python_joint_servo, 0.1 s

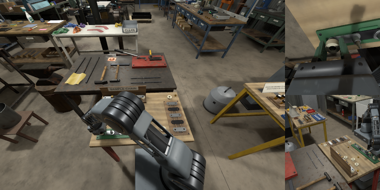R joints -60 44 95 0 41 60, 307 422 46, 0 0 -100, 0 -100 0, 37. Torso joints 519. Base. Camera 18 162 724, 66 -3 -75, -5 -100 0
arm.servo_j([-1.042, 0.763, 1.662, 0.000, 0.721, 1.039])
arm.gripper.move(0.037)
torso.move(0.519)
base.move(0.000, 0.000, 0.000)

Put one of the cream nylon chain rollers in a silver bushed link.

arm.servo_j([-1.042, 0.784, 1.663, 0.001, 0.697, 1.039])
arm.gripper.move(0.026)
